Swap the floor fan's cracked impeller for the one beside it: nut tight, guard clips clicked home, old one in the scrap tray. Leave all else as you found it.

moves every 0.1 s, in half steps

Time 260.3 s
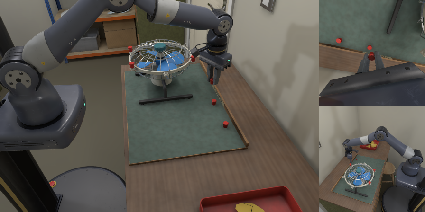C539 R546628448500600500438500579018e470537428

R474412565
R473416566500500500500
R469428575
R465446584
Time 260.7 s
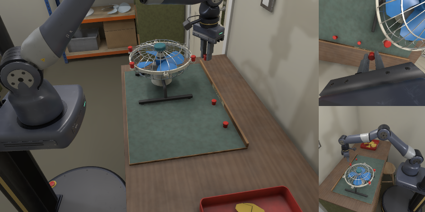C539 R541611463501600500438501579018e463531434

R462470592500500500500
R461486598
R460496600
R460498600
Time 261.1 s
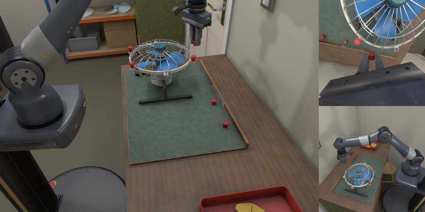C539 R533607484501600499438501579018e459531444

R463502589
R467502576
R477502554
R485504531
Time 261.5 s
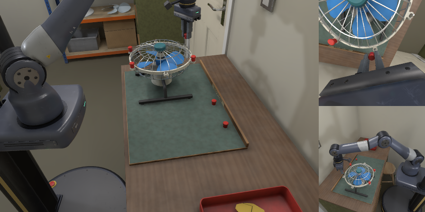C539 R526608501501600499438501579018e457535453

R492502511
R497498502
hold
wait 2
R499498498499500498500
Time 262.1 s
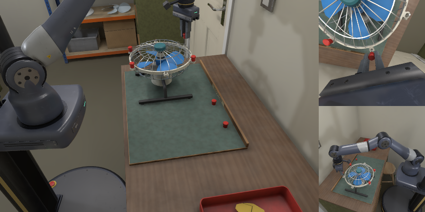C539 R525608503501600499438501579018e457536454

R498498497
hold
hold
hold
R499510498
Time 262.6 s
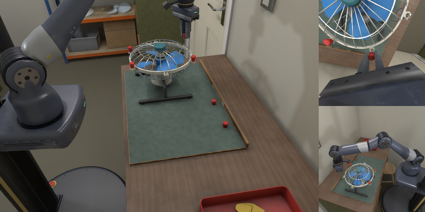C539 R525608503501600499438502579018e456535454

R499522498
R499528498
R499526498
R499524498
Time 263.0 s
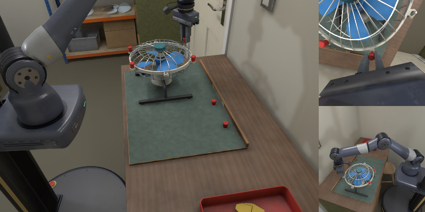C539 R525614503501600499438502579018e457537454

R499520498
R498520497
R498518497
R498522497
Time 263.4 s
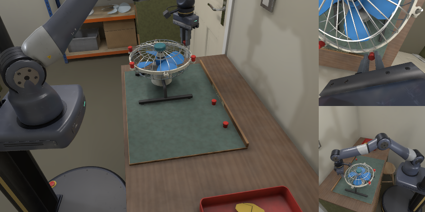C539 R526617503502600500438501579018e458538454

R498528497
R498528497
R498528497
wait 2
R498510497
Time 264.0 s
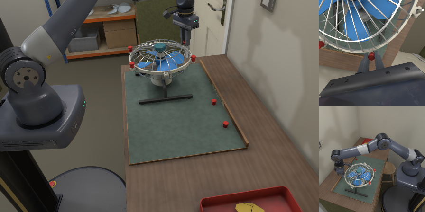C539 R525617503502600500438502579018e458538454

R498496497
R498494497
R498492497
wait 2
R498492497502500499513
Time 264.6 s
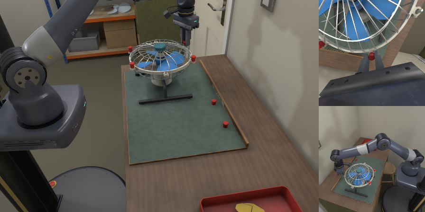C539 R525617503501600499438501579018e458538454

hold
R496494497500500500500
R497500499
R498492501
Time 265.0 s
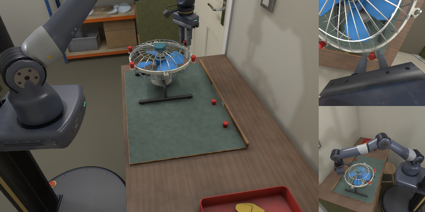C539 R525616502501600499438501579031e458537454

R499476498
R501462493500498500500
R504452482500494500500
R511458466500484500500
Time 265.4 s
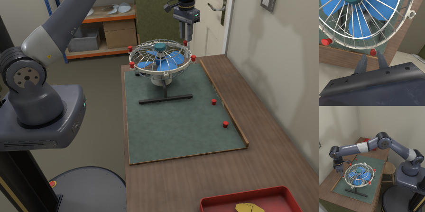C539 R526609501501600499437501577031e457536453

R518478446500474500500
R523496434500466500500
R527502430500464500500
R527502430500464500500
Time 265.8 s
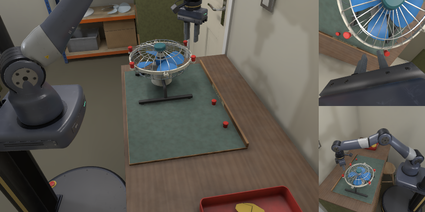C539 R531607489501600500421501561031e459532446

R527502430500466500500
R526502428500464500500
R525502431498464501500
R525506431498464501500
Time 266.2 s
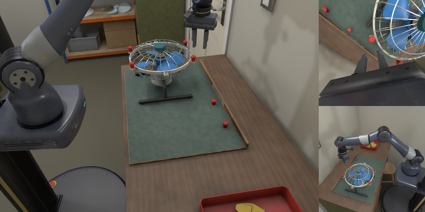C539 R538608474500600500407500538031e462532439

R527516430500466500500
R525534431500466500500
R525554433500466500500
R523570439500470500500
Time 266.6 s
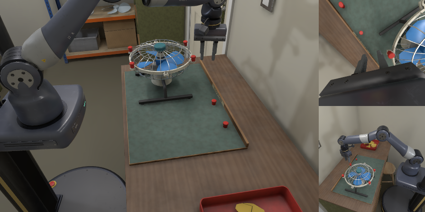C539 R544615459500600500401500512031e466534433

R520578445499474498500
R518586451499476498500
R516588454500476500500
R515582462500480500500
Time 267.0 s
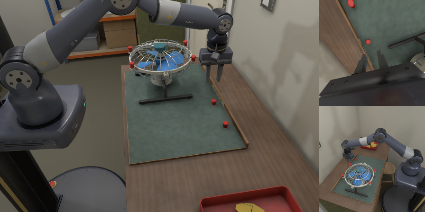C539 R548634449499600500400499493031e472542429

R509570472500486500500
R506554483502492499500
R502538492
R500520496499500498500
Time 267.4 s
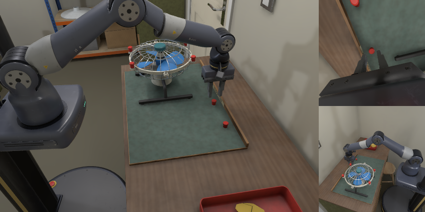C539 R550646445499600501401499486031e476549427

hold
hold
R497498499
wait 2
R499506498
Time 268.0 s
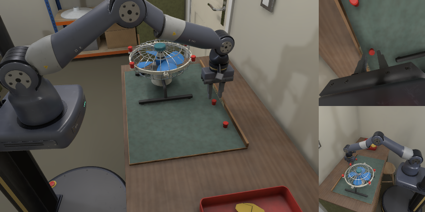C539 R550648445500600500401500486031e476549428

R499516498
R499526498
R499530498
R497526499
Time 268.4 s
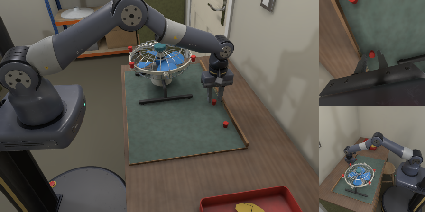C539 R550653444500600500401500486031e478553428

R497516499
hold
R499500498
R499498498500500500469
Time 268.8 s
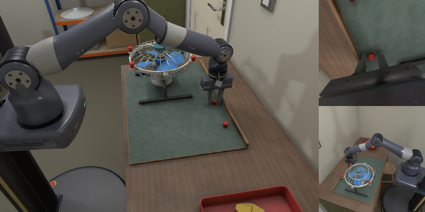C539 R550655445500600500401500486031e478554428

hold
hold
hold
hold
hold
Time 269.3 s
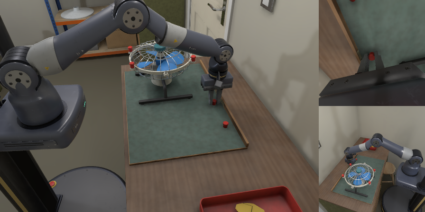C539 R550655444500600500401500486019e478554428

R497482499
R495460503
R486430512
R478410522
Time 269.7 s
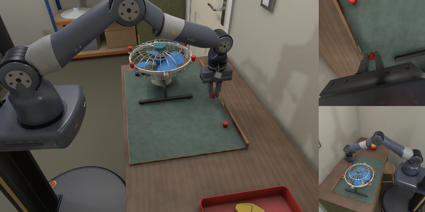C539 R549645446500600500401500487019e476548428

R474400531
R469400535
R468402536
R466402537
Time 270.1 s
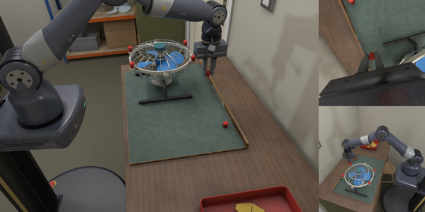C539 R542623454500600500401500486019e467535431

R462404539
R457408547
R449432561
R440458573
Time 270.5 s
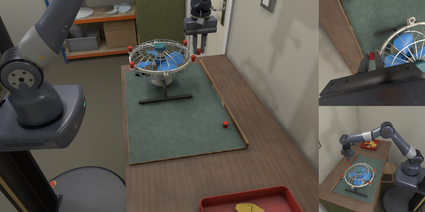C539 R533607466500600499401500486019e458525434

R433474581
R431480582
R430486583
R430490583
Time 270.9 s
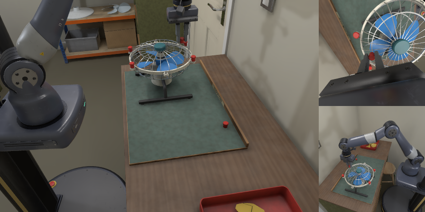C539 R518603484500600499401500486019e449520441

R430494583
R428498584
R431506582
R431510582503498501500
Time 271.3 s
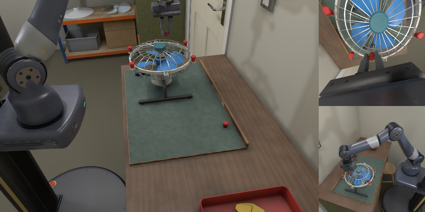C539 R503604503500600499401500486019e442519449

R438514574
R447514562
R462514542
R479510523
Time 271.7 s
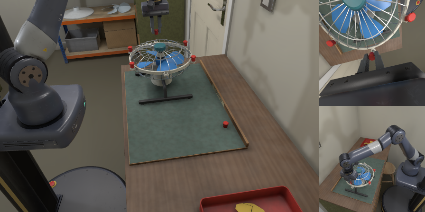C539 R493607515500600500401500486019e438520455

R491506509
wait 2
R498498497
R498500497
R499510498
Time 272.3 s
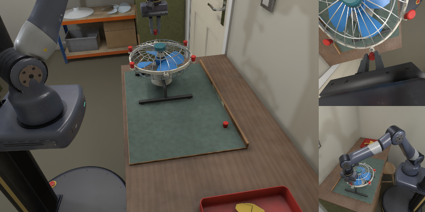C539 R493608516500600500401500486019e438521456

R499522498
R499528498
R499526498
R499522498
